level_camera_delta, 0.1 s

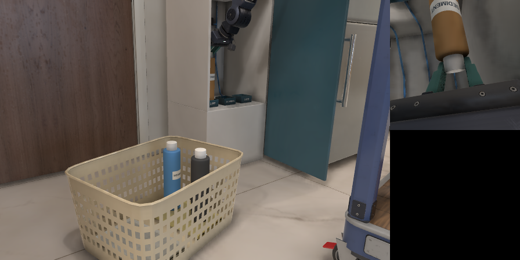R 60 26 1426, -52 67 53, -72 0 -70, 35. Camera 567, 0 26 97, 100 -1 0

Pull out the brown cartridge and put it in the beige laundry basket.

R500490500500500500486
